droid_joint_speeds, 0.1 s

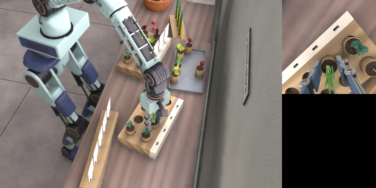R joints 17 53 -6 75 6 52 6, 597 -212 75, 0 0 -100, -51 -86 0, 37. Torso joints 398. Camera 823 -858 1091, -25 58 -77, 92 40 0

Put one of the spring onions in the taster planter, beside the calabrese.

[0.00, 0.00, 0.00, 0.00, 0.00, 0.00, 0.00, 0.62, 0.000]
